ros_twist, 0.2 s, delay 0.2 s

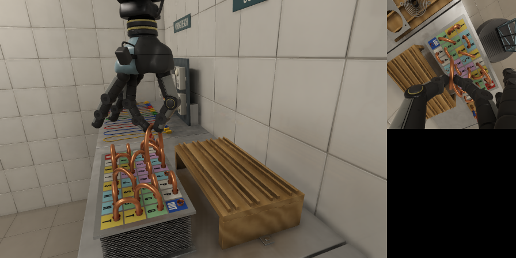R 576 -158 239, 1 -7 -100, -83 55 -4, 6, tips 0 -16 176, 30 116 164, 0 13 178, -30 116 164. Camera 512 -628 382, 31 89 -32, 94 -33 -2

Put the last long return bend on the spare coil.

twist: {linear: {x: -0.005, y: 0.002, z: -0.002}, angular: {x: 0.02, y: -0.07, z: -1.28}}
gripper: {position: 0.000}
thumb: {thumb_x: 0.000, thumb_y: 0.000, thumb_z: 0.000}
index: {index_x: 0.000, index_y: 0.000, index_z: 0.000}
middle: {middle_x: 0.000, middle_y: 0.000, middle_z: 0.000}
ring: {ring_x: 0.000, ring_y: 0.000, ring_z: 0.000}
